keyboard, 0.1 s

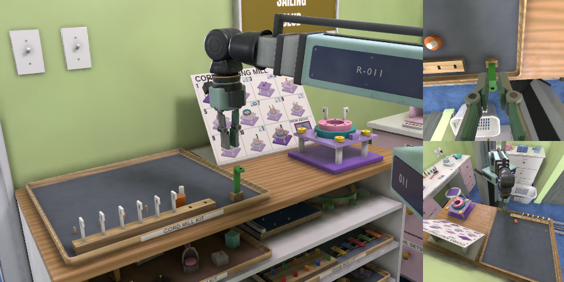R 30 276 932, 1 100 0, 86 -1 52, 13. Base. Camera 421, -1 28 96, 100 5 0

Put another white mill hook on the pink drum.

> a20 f4 s18
